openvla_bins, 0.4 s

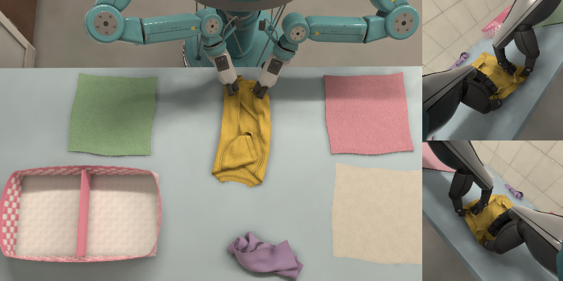R 63 -178 1322, 17 26 95, 24 92 -30, 19, tips 16 30 124, 21 63 125, 4 65 125. L 148 -171 1322, -17 25 95, 34 -90 29, 18, tips 16 -31 124, 21 -63 125, 4 -65 124. Base. Camera 2042, 0 -23 -97

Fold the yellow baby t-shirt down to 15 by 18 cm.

128 128 129 128 128 128 0 130 146 121 127 117 124 128 121 126 128 128 129 128 128 128 0 130 112 121 127 139 124 128 135 126 128 128 128
